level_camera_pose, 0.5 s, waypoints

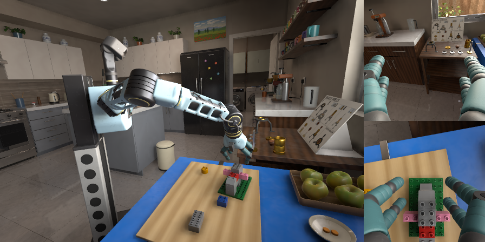R 217 319 657, 26 88 40, 84 0 -54, 59, tips 19 -37 131, 19 38 131, -19 38 131, -19 -38 131. L -168 15 1422, 97 19 -14, -16 14 -98, 112, tips 19 66 131, 19 -66 131, -19 -66 131, -19 66 131. Base. Camera 439, -1 23 97, 100 6 0
R554580414526588540584500446059t500500500i500500500m500500500r500500500 L458504606597519486484514402112t500500500i500500500m500500500r500500500 B500500500

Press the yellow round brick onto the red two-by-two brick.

R532584429540579547576500435041t500510500i500488500m500487499r500513499 L458504606597519487484514402112
